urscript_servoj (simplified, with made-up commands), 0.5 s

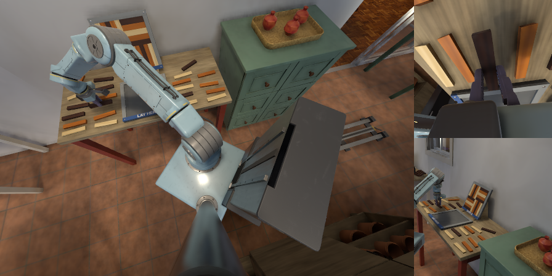R joints 17 63 39 72 -61 68 -37, 698 21 53, 1 -1 -100, 72 -70 1, 22. Torso joints 484. Camera -32 135 686, 17 -32 -93, -88 -48 0
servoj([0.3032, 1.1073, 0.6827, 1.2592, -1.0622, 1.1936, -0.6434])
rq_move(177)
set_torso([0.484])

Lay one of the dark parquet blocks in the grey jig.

servoj([0.5168, 0.8788, 0.7534, 1.7470, -1.0470, 0.9808, -0.4429])
rq_move(255)
